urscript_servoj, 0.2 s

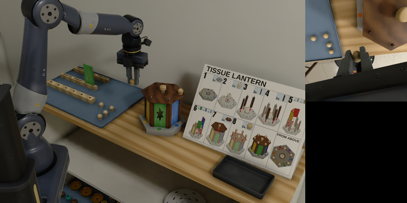R joints 52 25 81 0 74 -25, 330 -350 199, 0 -1 -100, -46 -89 1, 19. Torso joints 422. Base. Camera -862 -384 842, 85 -3 -53, -3 -100 1
servoj([0.9113, 0.4291, 1.4107, -0.0066, 1.2937, -0.4352])
rq_move(211)
set_torso([0.422])
set_base([0.000, 0.000, 0.0000])

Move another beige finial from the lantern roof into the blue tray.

servoj([0.8169, 0.4086, 1.5010, 0.0047, 1.2287, -0.3093])
rq_move(255)
